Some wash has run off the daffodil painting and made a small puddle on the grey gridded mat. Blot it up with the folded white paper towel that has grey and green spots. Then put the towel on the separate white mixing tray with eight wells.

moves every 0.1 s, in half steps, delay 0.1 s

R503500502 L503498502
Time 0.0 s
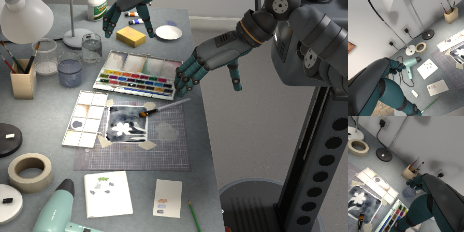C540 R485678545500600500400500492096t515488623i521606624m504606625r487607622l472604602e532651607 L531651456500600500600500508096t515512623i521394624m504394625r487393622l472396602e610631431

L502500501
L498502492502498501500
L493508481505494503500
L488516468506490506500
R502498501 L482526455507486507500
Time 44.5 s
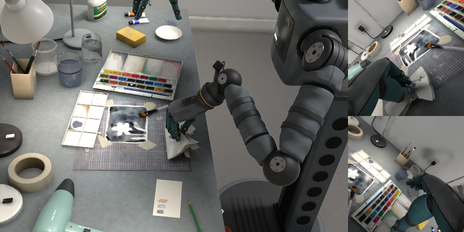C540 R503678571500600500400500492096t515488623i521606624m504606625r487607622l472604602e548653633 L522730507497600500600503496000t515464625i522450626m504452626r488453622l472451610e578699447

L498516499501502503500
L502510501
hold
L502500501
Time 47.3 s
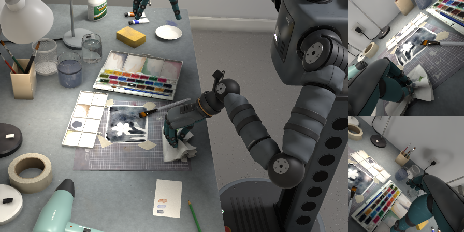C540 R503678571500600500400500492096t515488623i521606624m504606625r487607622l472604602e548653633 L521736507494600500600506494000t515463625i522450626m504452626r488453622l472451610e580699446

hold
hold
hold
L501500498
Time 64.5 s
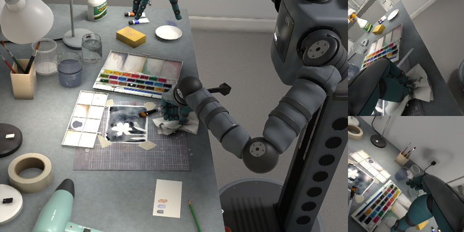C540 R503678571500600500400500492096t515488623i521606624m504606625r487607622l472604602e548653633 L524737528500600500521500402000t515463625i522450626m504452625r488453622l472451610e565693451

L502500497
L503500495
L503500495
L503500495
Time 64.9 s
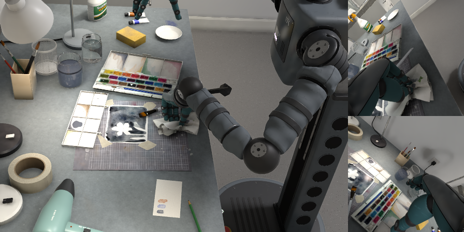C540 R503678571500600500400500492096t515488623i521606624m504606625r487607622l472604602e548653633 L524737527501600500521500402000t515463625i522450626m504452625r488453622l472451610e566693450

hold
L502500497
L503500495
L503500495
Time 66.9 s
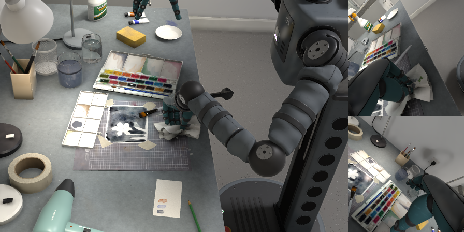C540 R503678571500600500400500492096t515488623i521606624m504606625r487607622l472604602e548653633 L525737523501600500522500402000t515463625i522450626m504452625r488453622l472451610e568692447

hold
L501500496
L501500496
L502500494
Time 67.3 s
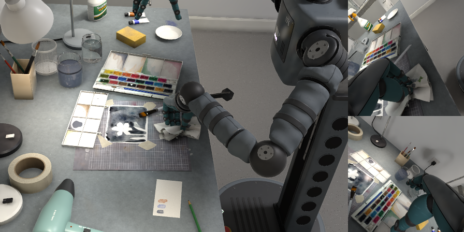C540 R503678571500600500400500492096t515488623i521606624m504606625r487607622l472604602e548653633 L525737522501600500521500402000t515463625i522450626m504452625r488453622l472451610e569692447

hold
L502500497
L503500495
L503500495
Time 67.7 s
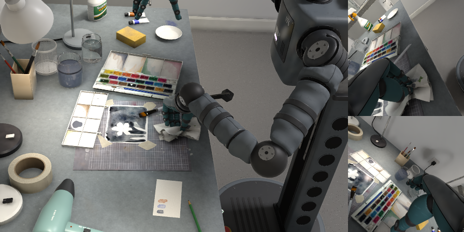C540 R503678571500600500400500492096t515488623i521606624m504606625r487607622l472604602e548653633 L525737521501600500521500402000t515463625i522450626m504452625r488453622l472451610e569692446

L502500497
L502500497
L501500496
L502500497
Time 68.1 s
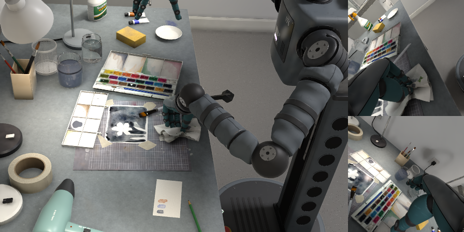C540 R503678571500600500400500492096t515488623i521606624m504606625r487607622l472604602e548653633 L525737520501600500522500402000t515463625i522450626m504452625r488453622l472451610e570691446

L503500495
L503500495
L501500496
L501500496
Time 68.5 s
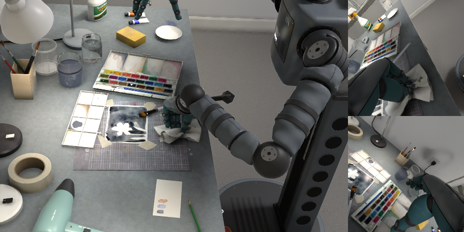C540 R503678571500600500400500492096t515488623i521606624m504606625r487607622l472604602e548653633 L525737520501600500521500402000t515463625i522450626m504452625r488453622l472451610e570691445

L501500496
L503500495
L503500495
L502500497
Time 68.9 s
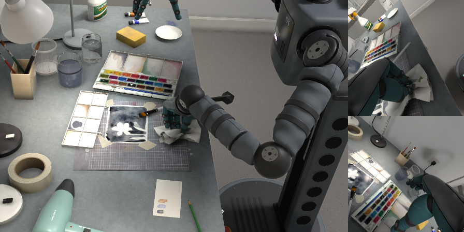C540 R503678571500600500400500492096t515488623i521606624m504606625r487607622l472604602e548653633 L525737519501600500521500402000t515463625i522450626m504452625r488453622l472451610e571691445

L502500497
L501500496
L502500497
L502500497
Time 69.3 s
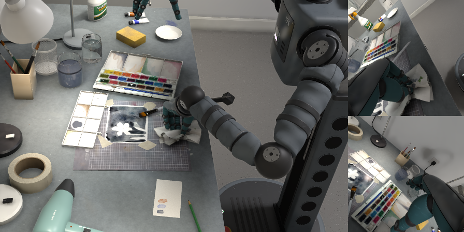C540 R503678571500600500400500492096t515488623i521606624m504606625r487607622l472604602e548653633 L525737518501600500522500402000t515463625i522450626m504452625r488453622l472451610e571691444

L503500495
hold
L502500497
L501500496
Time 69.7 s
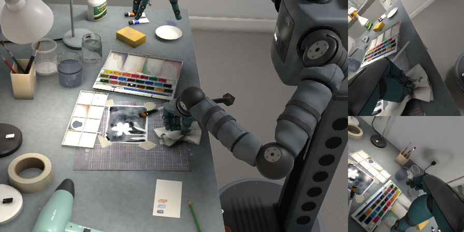C540 R503678571500600500400500492096t515488623i521606624m504606625r487607622l472604602e548653633 L525737517501600500521500402000t515463625i522450626m504452625r488453622l472451610e571690444

hold
hold
hold
L503500499
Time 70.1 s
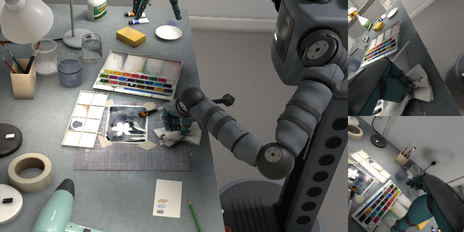C540 R503678571500600500400500492096t515488623i521606624m504606625r487607622l472604602e548653633 L525737517501600500521500402000t515463625i522450626m504452625r488453622l472451610e572690444

hold
hold
hold
hold
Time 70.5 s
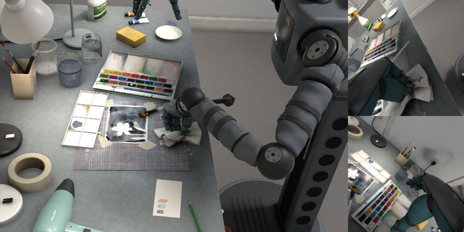C540 R503678571500600500400500492096t515488623i521606624m504606625r487607622l472604602e548653633 L525737517501600500521500402000t515463625i522450626m504452625r488453622l472451610e572690444

hold
hold
hold
hold
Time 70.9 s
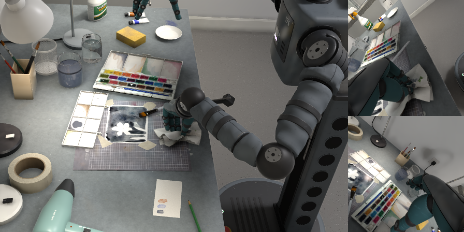C540 R503678571500600500400500492096t515488623i521606624m504606625r487607622l472604602e548653633 L525737517501600500521500402000t515463625i522450626m504452625r488453622l472451610e572690444

hold
hold
hold
L502500497
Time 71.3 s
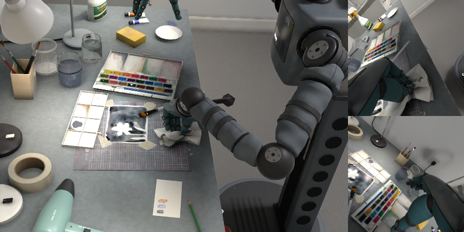C540 R503678571500600500400500492096t515488623i521606624m504606625r487607622l472604602e548653633 L525737517501600500521500402000t515463625i522450626m504452625r488453622l472451610e572690444

L502500494
L502500494
L502500494
L504500493
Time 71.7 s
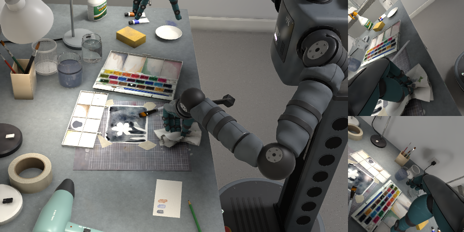C540 R503678571500600500400500492096t515488623i521606624m504606625r487607622l472604602e548653633 L525737516501600500522500402000t515463625i522450626m504452625r488453622l472451610e572690443

L504500493
L503500495
L502500494
L502500494
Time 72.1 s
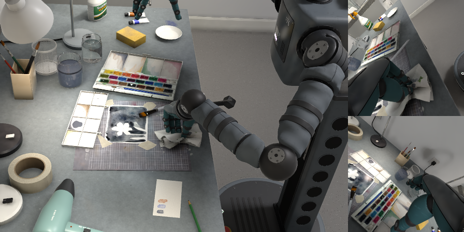C540 R503678571500600500400500492096t515488623i521606624m504606625r487607622l472604602e548653633 L526737514500600500521500402000t515463625i522450626m504452625r488453622l472451610e573689442

L502500494
L503500492
L503500492
L503500495
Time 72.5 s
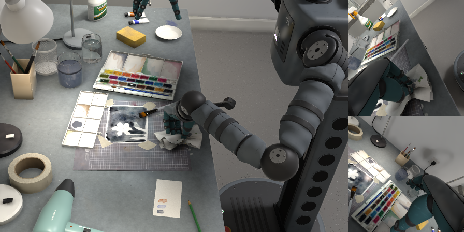C540 R503678571500600500400500492096t515488623i521606624m504606625r487607622l472604602e548653633 L526737513501600500522500402000t515463625i522450626m504452625r488453622l472451610e574689442

L503500495
L503500495
L502500494
L503500492
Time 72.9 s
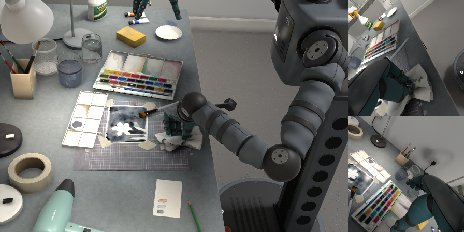C540 R503678571500600500400500492096t515488623i521606624m504606625r487607622l472604602e548653633 L526737512500600500521500402000t515463625i522450626m504452625r488453622l472451610e574689441

L503500492
L503500495
L503502495
L503500495
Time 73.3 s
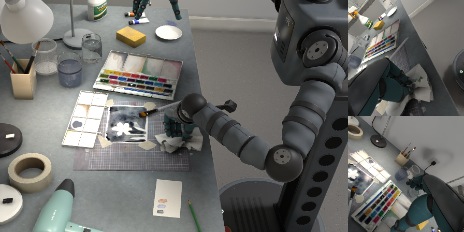C540 R503678571500600500400500492096t515488623i521606624m504606625r487607622l472604602e548653633 L526737510501600500522500402000t515463625i522450626m504452625r488453622l472451610e575688440

L503500492
L503500492
L502500494
L503500495
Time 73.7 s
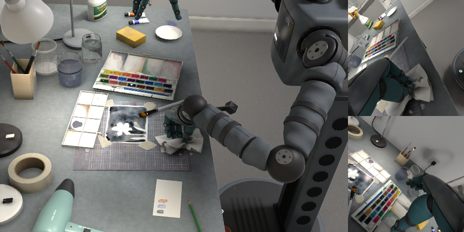C540 R503678571500600500400500492096t515488623i521606624m504606625r487607622l472604602e548653633 L526737509500600500521500402000t515463625i522450626m504452625r488453622l472451610e576688440

L503502495
L503500495
L503500492
L503500492
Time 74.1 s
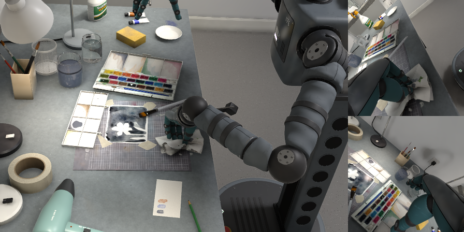C540 R503678571500600500400500492096t515488623i521606624m504606625r487607622l472604602e548653633 L527737508501600500522500402000t515463625i522450626m504452625r488453622l472451610e577687439

L502500494
L503500495
L503500495
L502500494
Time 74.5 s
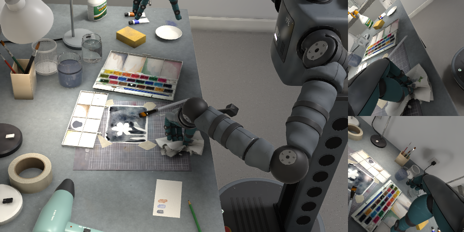C540 R503678571500600500400500492096t515488623i521606624m504606625r487607622l472604602e548653633 L527737507501600500521500402000t515463625i522450626m504452625r488453622l472451610e578687438

L503500492
L503500492
L503500495
L503502495
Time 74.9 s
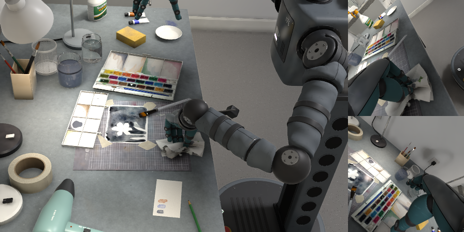C540 R503678571500600500400500492096t515488623i521606624m504606625r487607622l472604602e548653633 L527737505501600500521500402000t515463625i522450626m504452625r488453622l472451610e578686438

L503500495
L502500494
L502500494
L503500492
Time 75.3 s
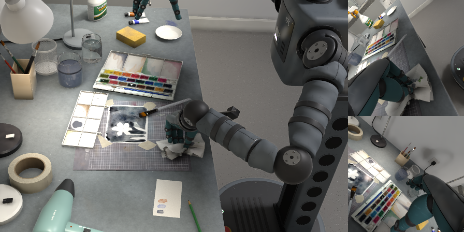C540 R503678571500600500400500492096t515488623i521606624m504606625r487607622l472604602e548653633 L527737504501600500521500402000t515463625i522450626m504452625r488453622l472451610e579686437

L503500492
L503500495
L503502495
L503502495
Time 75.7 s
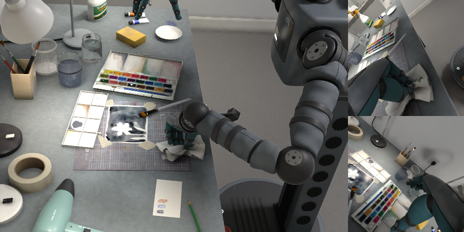C540 R503678571500600500400500492096t515488623i521606624m504606625r487607622l472604602e548653633 L527737503501600500522500402000t515463625i522450626m504452625r488453622l472451610e580685437

L502500494
L503500492
hold
L503500495
